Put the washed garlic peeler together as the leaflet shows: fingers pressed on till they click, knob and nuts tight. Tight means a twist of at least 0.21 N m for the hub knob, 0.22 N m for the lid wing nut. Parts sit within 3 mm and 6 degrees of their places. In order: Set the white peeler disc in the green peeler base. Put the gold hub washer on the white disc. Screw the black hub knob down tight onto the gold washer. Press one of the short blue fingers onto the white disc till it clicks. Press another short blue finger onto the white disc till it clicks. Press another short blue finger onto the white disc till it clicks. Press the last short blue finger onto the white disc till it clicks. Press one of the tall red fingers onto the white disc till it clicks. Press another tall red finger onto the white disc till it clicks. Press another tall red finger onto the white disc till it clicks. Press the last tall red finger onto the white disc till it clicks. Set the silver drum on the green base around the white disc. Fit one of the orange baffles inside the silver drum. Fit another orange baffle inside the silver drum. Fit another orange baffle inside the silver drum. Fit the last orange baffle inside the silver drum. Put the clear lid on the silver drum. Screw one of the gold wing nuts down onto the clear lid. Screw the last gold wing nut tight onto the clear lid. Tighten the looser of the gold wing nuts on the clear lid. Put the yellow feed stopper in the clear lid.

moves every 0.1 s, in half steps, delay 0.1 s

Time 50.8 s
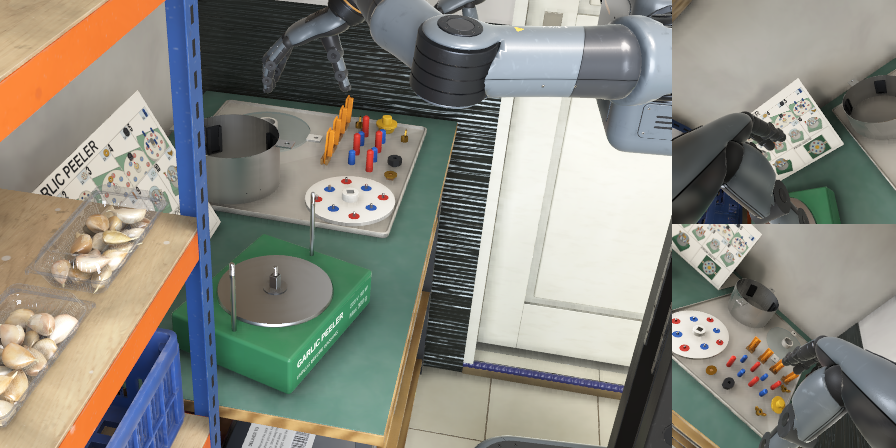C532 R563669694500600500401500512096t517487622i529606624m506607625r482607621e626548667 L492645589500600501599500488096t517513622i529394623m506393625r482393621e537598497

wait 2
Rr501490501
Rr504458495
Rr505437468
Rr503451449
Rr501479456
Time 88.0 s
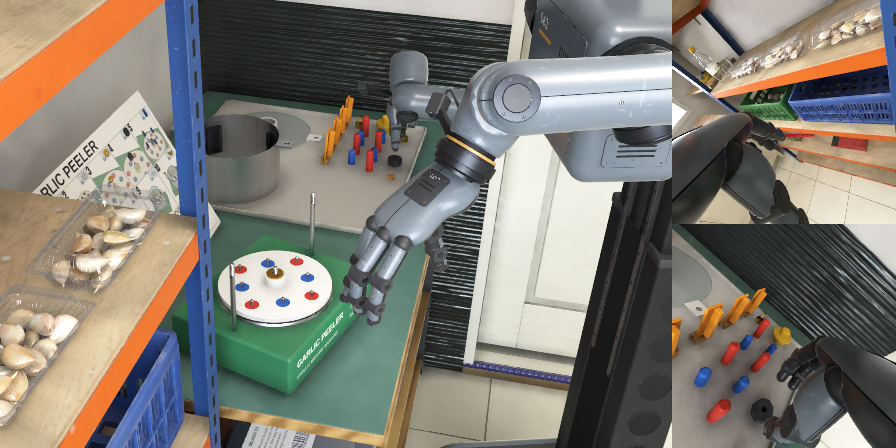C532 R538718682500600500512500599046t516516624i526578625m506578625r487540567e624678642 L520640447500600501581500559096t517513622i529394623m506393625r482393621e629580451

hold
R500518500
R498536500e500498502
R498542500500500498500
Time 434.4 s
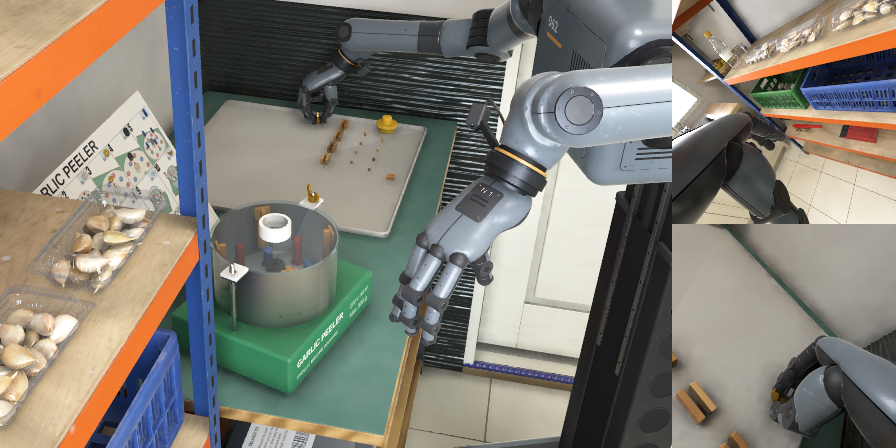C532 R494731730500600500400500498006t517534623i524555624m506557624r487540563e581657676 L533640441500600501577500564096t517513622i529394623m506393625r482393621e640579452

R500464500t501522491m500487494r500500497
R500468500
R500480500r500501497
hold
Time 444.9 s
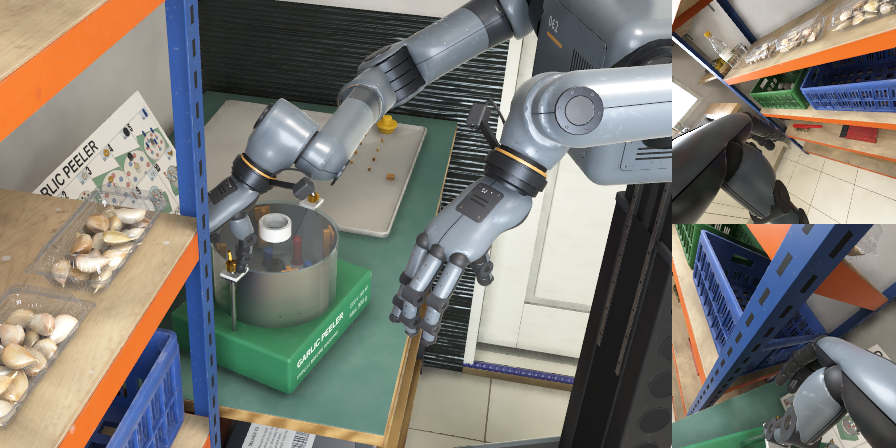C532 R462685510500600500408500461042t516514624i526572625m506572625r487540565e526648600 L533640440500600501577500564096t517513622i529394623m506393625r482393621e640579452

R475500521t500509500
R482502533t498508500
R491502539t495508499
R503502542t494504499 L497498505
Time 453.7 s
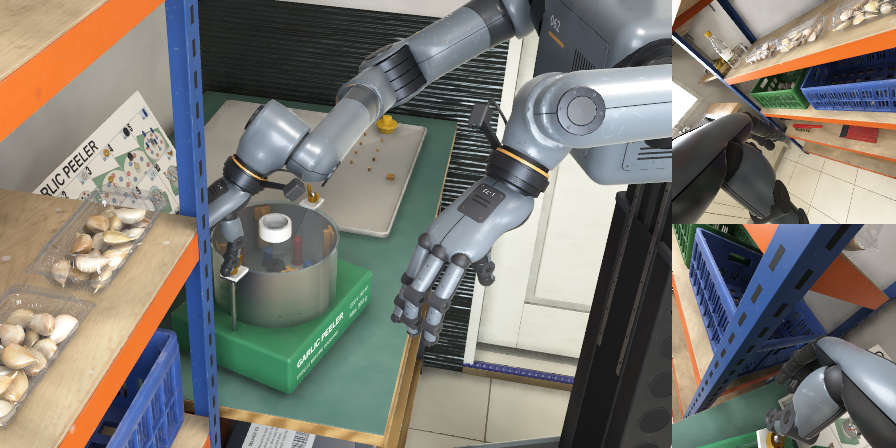C532 R460685511500600499408500461031t519524623i526572625m506572625r487540567e526647600 L533640440500600501577500564096t517513622i529394623m506393625r482393621e640579452

R481500529t494511497
R481500531t493510497
R481500529t491509497
R484500527t489507498 L494498507
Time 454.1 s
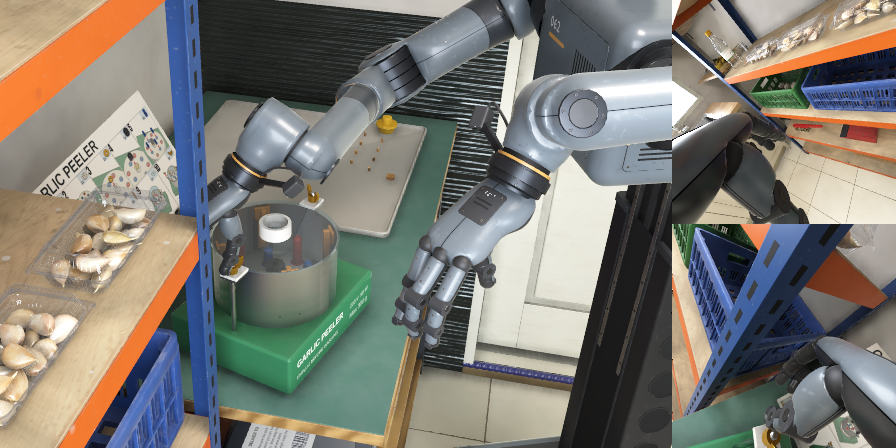C532 R459685512500600499408499460030t521526623i526572625m506572625r487540567e526648602 L533640440500600501576500564096t517513622i529394623m506393625r482393621e640579452

R484500527t488506498
R482500527t487505498
Rt486503498 L496498509
Rt485502498
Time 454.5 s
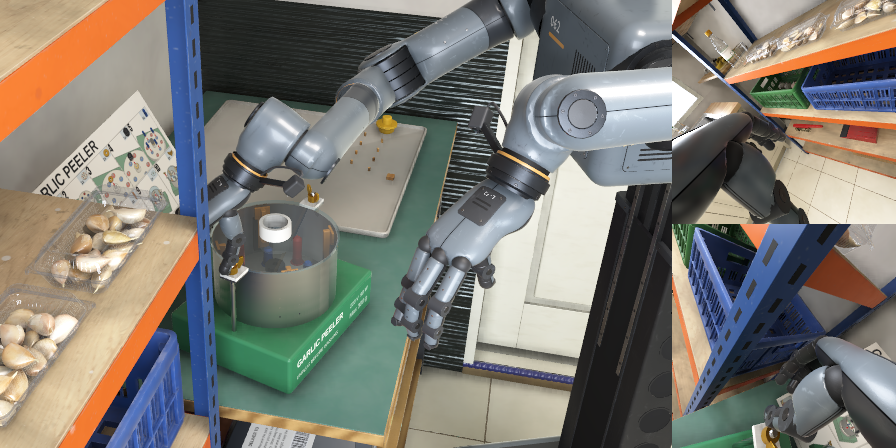C532 R459685512500600499408499460029t522527623i526572625m506572625r487540567e526648602 L533640439499600501576500564096t517513622i529394623m506393625r482393621e640579452

Rt484501498
Rt483500498
R484500525t483500498
R484500517t483499499
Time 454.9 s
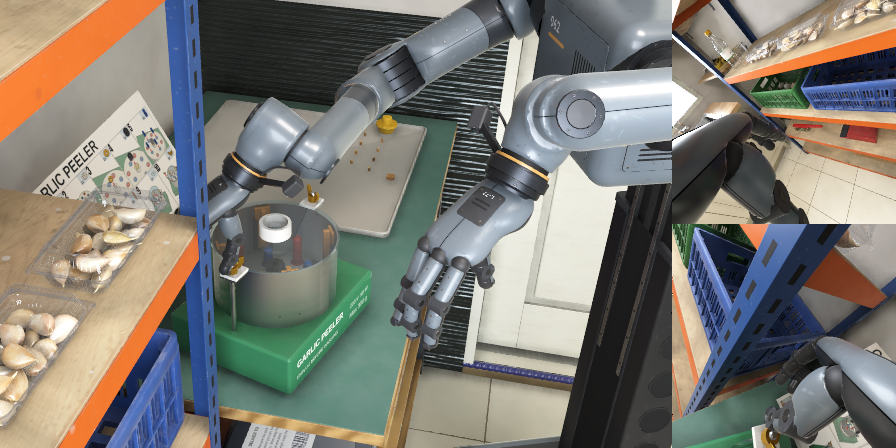C532 R459685512500600499408499461030t521525623i526572625m506572625r487540567e526648602 L533640440500600501576500564096t517513622i529394623m506393625r482393621e640579452

R486500509t484498499
R491500504t485499498
R495498503t487499498
R497492503 L499498504
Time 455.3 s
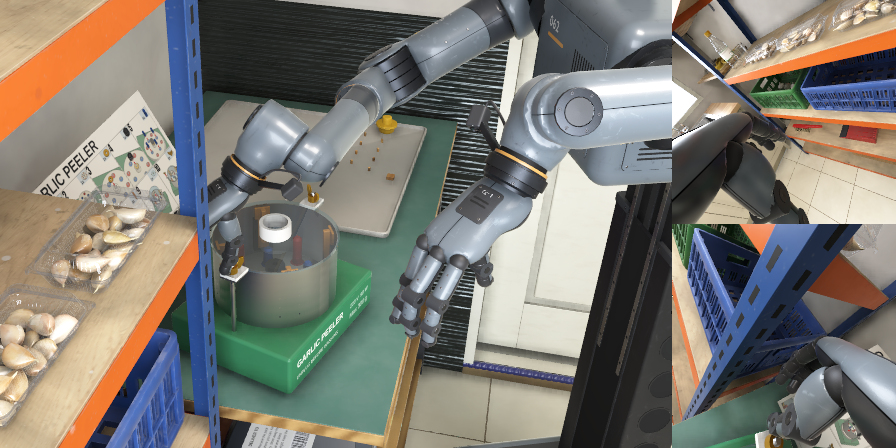C532 R459685510500600499408500461034t514522623i526572625m506572625r487540567e526648600 L533640440500600501577500564096t517513622i529394623m506393625r482393621e640579452

R499482504
R499472506t493500499 L502498502
R496472509t495500499
Rt497500500 L502498502
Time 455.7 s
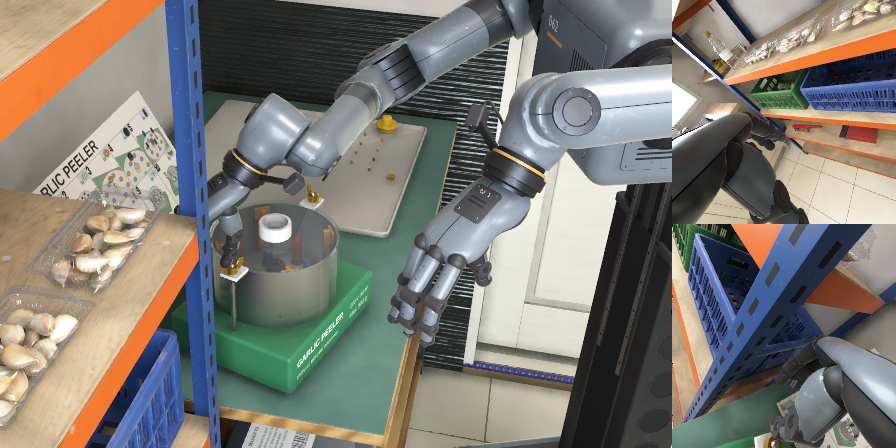C532 R459681510499600500408499461035t508521622i526572625m506572625r487540567e526647599 L532640440500600501577500564096t517513622i529394623m506393625r482393621e640579452

R500498502t507500501 L502500500
Rt510500502
R501500496t508500501
hold
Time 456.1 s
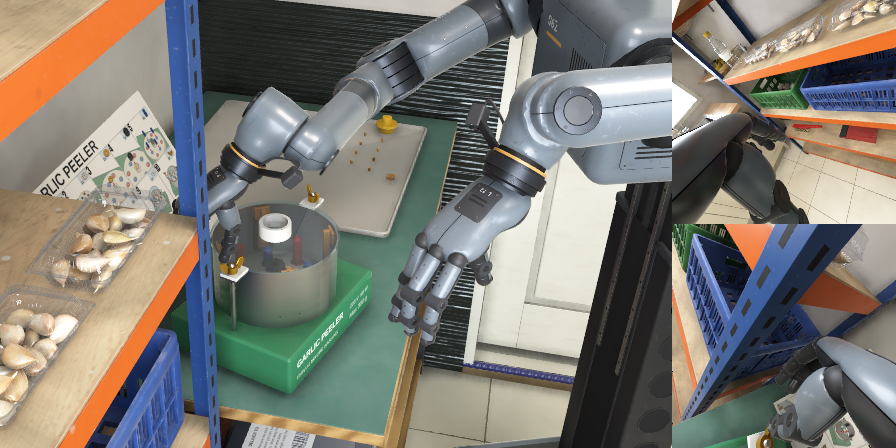C532 R459681510500600500408500461035t514521624i526572625m506572625r487540567e525646599 L533640441500600501577500564096t517513622i529394623m506393625r482393621e640579452

hold
hold
R499500504 L498498502
R499500506
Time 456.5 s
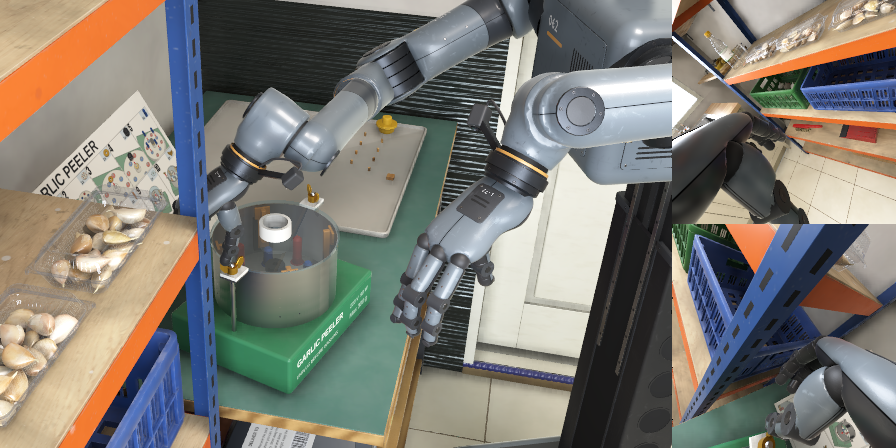C532 R459680510500600500408500461035t516521624i526572625m506572625r487540567e525646599 L533640440500600501577500564096t517513622i529394623m506393625r482393621e641579452

hold
hold
hold
R512488519500498500500e494502525
R528478541500496500500e494512554
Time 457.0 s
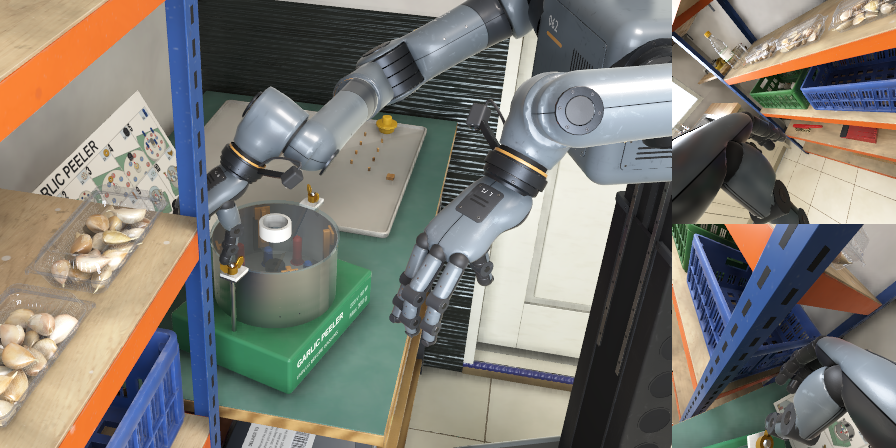C532 R459681511500600500408500461035t516521624i526572625m506572625r487540567e525646599 L533640440500600501577500564096t517513622i529394623m506393625r482393621e640579452

R546480572500496500500e503526580
R559482593500494500500 L501498504
R567486605500492498500
R569490605500492498500
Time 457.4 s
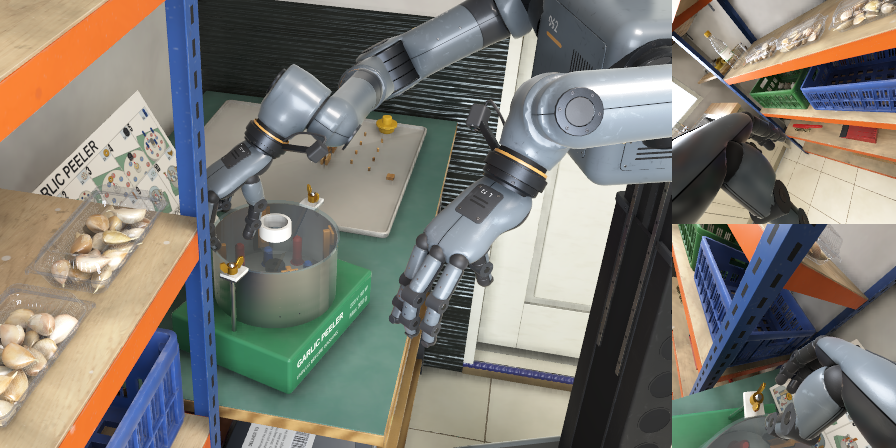C532 R468676524499600499410499457035t516521624i526572625m506572625r487540567e526651616 L533640440500600501577500564096t517513622i529394623m506393625r482393621e640579452

R569494605502494498500
R569500605502494498500
R567504603500492498500
R564508598500492498500e560500599
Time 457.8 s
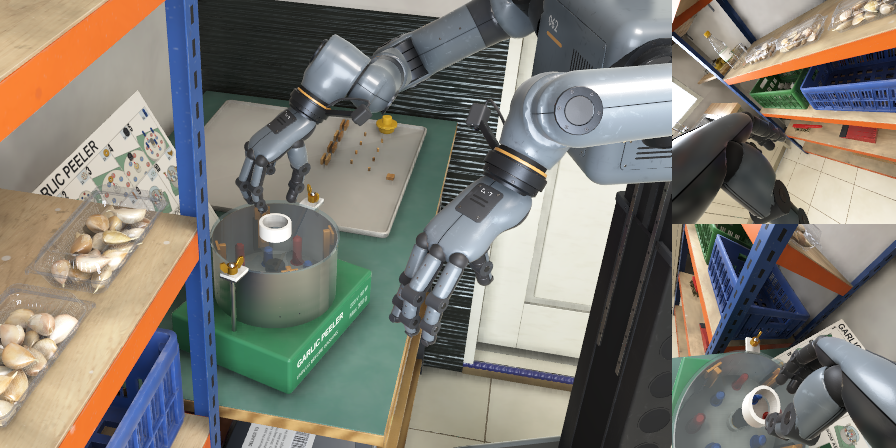C532 R483675547499600499412498453035t516521624i526572625m506572625r487540567e536657640 L533640440500600501577500564096t517513622i529394623m506393625r482393621e640579452

R549510576
R532510548502498498500
R516510522
R503508505
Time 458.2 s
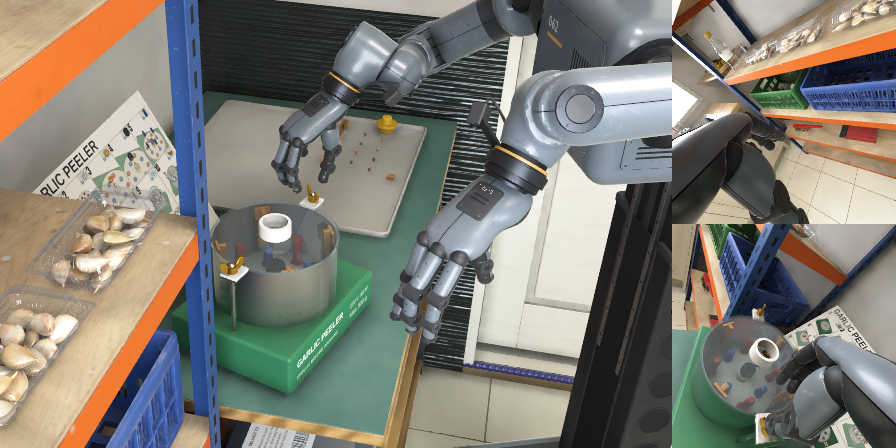C532 R494677565499600500414499449035t516521624i526572625m506572625r487540567e548658658 L533640441500600501577500564096t517513622i529394623m506393625r482393621e640579452

R498504500500500498500
hold
hold
hold
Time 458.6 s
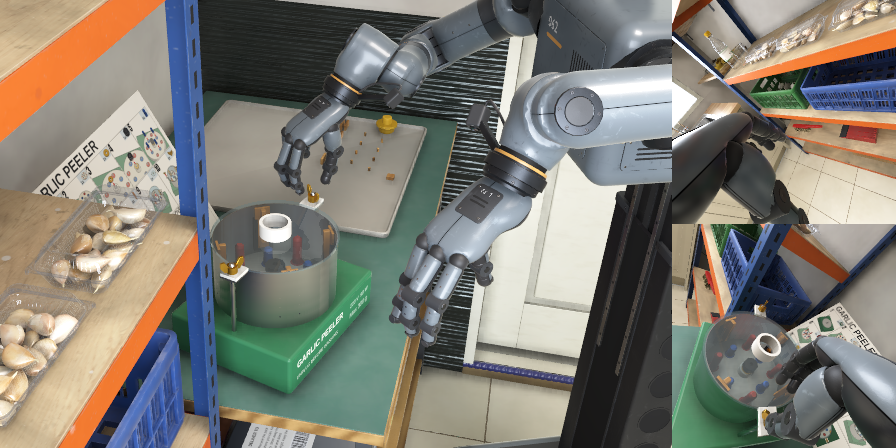C532 R494678565500600500414500449035t516521624i526572625m506572625r487540567e548658658 L533640440500600501577500564096t517513622i529394623m506393625r482393621e640579452

hold
hold
R502500498
R502500498
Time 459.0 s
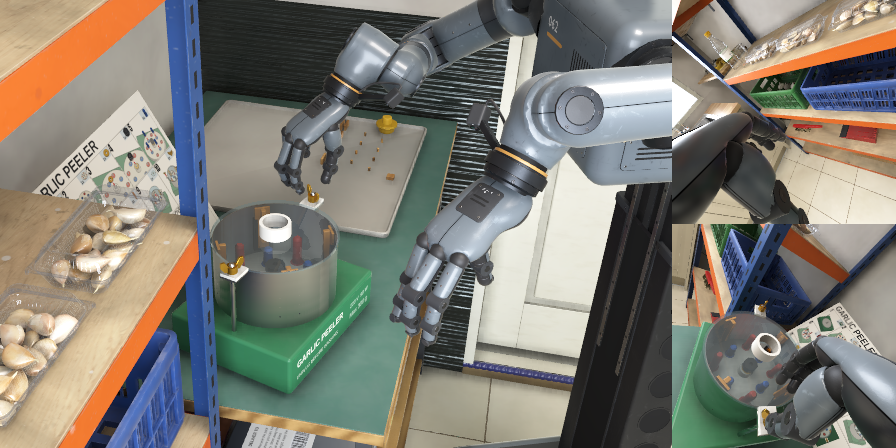C532 R494678565500600500414500449035t516521624i526572625m506572625r487540567e548658658 L533640440500600501577500564096t517513622i529394623m506393625r482393621e640579452

hold
hold
R499514504
R499530506
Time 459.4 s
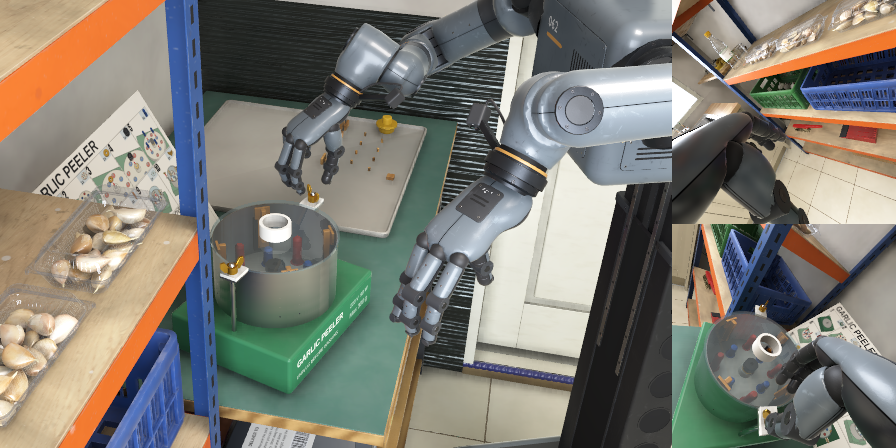C532 R494679565500600500414500449035t516521624i526572625m506572625r487540567e548658658 L533640440500600501577500564096t517513622i529394623m506393625r482393621e640579452

R499534504 L500500500
R500528502
R500518500
hold
